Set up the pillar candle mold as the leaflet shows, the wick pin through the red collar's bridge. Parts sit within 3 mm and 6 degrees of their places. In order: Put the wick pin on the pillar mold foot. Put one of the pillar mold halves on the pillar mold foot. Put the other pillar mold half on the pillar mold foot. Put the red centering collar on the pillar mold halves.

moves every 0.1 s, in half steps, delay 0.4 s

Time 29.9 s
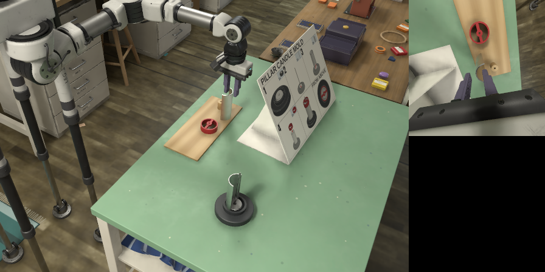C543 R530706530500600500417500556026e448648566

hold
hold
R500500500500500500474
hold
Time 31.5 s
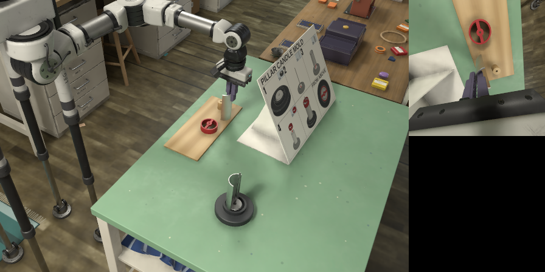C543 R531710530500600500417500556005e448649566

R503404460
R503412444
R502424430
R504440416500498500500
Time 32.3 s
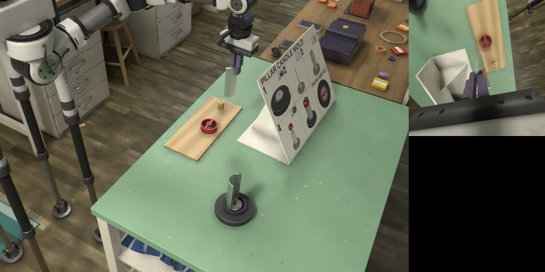C543 R531675517500600500417500556005e452633557

R507498394500498500500
R507498396
R505498394
R505498394
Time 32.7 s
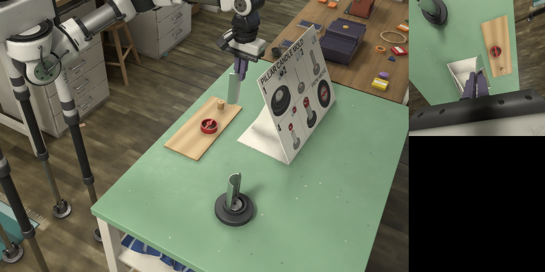C543 R532668493500600500417500555005e462628542

R507498394500498498500
R507498394
R505496394
R505496394
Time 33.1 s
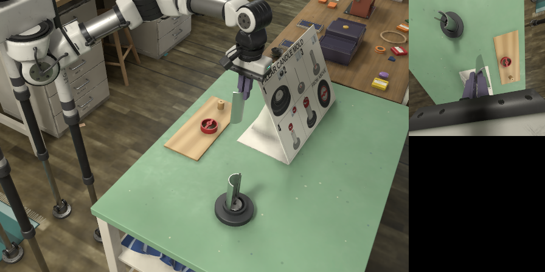C543 R534668470500600500416499555005e469628526

R506498400
R506498410
R504502430
R503512456
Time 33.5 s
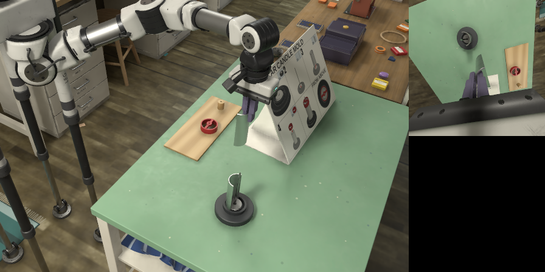C543 R535667450500600501416500554005e473628511

R502514480498498500500
hold
hold
hold
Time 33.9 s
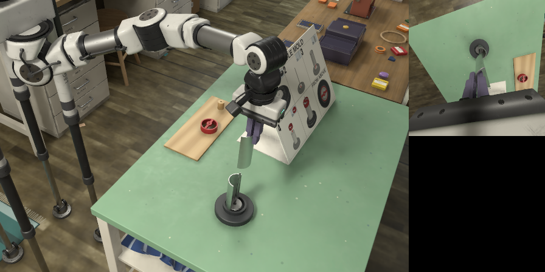C543 R536667430500600501416499554005e474629491

R500520500500504498500
R502544500500506498500
R502568502500504500500
R500584500
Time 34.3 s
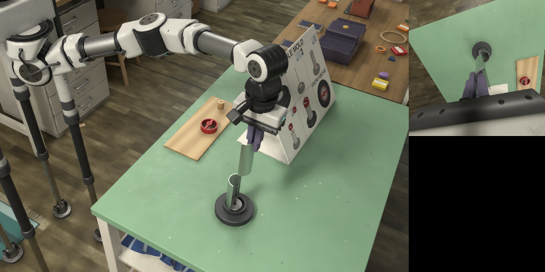C543 R536669428500600500415500553005e474631490

R500592500
R500590500
R500576500
R500558500
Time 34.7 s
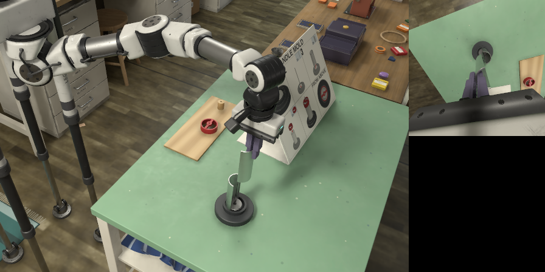C543 R537678428501600500417501555005e476634492

R500540500
R500530500
R500516500
R500506500
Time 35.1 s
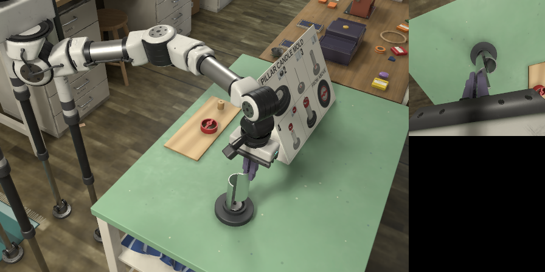C543 R537697428500600500417500555005e478643496

hold
hold
R500500500
R498504500
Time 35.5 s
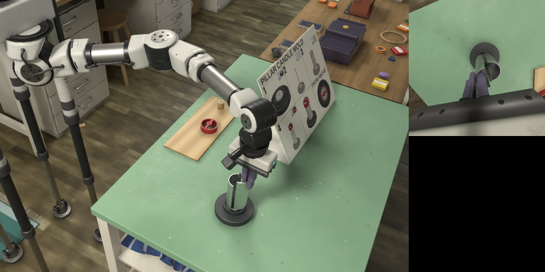C543 R537703428501600500417501555005e478646497

R496508500
R496510502
R496510502500502502500
R496510502
R494510502
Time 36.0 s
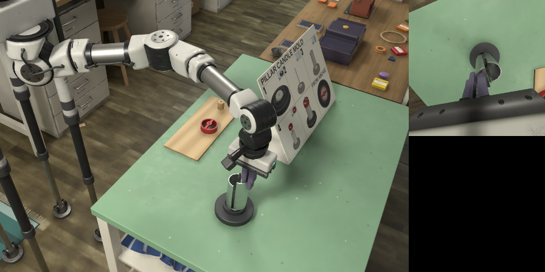C543 R536704428501600500417501555005e478647497

R496516502
R500500500
hold
hold
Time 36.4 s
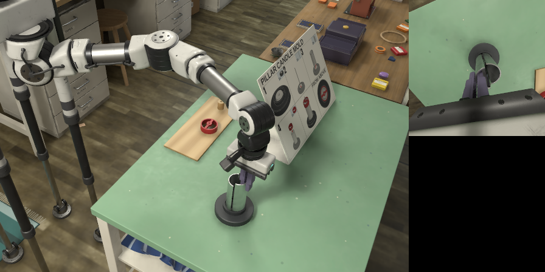C543 R536705428501600500417501556005e479647498

hold
hold
hold
R498500502
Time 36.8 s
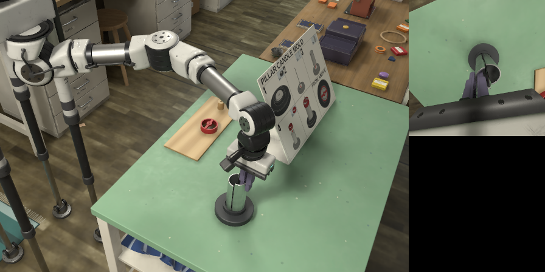C543 R536706428499600500417500556005e479647498

R494500502
R496502502
R498506500
R500510500
R500512500
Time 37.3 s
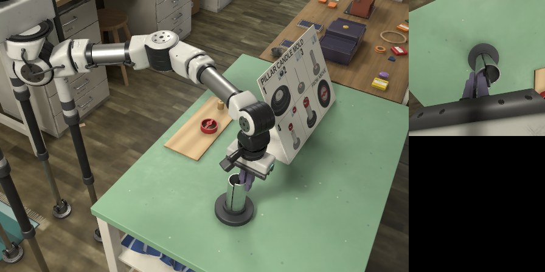C543 R535706428500600500417500556005e479647498

R500512500
R500510500
R500510500
hold
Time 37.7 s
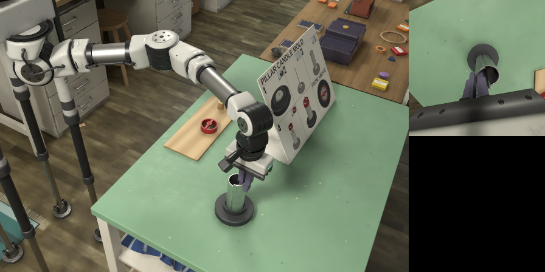C543 R535707428500600500417500556005e479648499

R500500500
hold
hold
hold
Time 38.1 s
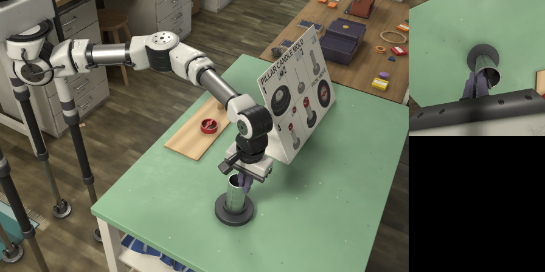C543 R535708428500600500417500556005e479649499

hold
hold
R500500500500500500510
R500500500500500500506
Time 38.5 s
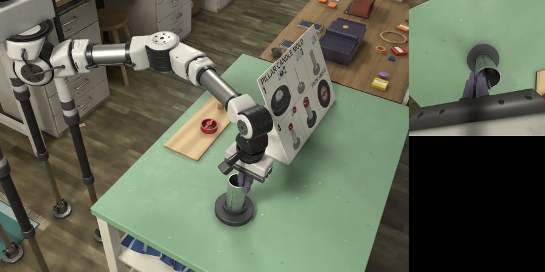C543 R535708428500600500417500556005e479649499

hold
hold
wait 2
R498478500
R498452502
